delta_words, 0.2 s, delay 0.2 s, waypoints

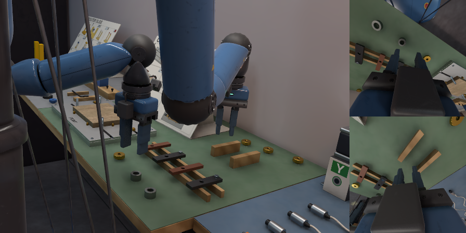R 166 340 950, 0 100 0, 99 0 -11, 25. L -68 350 818, 0 100 1, -79 -1 61, 44. Base. Camera 429, 3 31 95, 100 -8 0

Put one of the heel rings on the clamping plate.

R right 0 tipaway 0 L right 11 down 20 near 21 tipnear 1 cw 3 B500500500
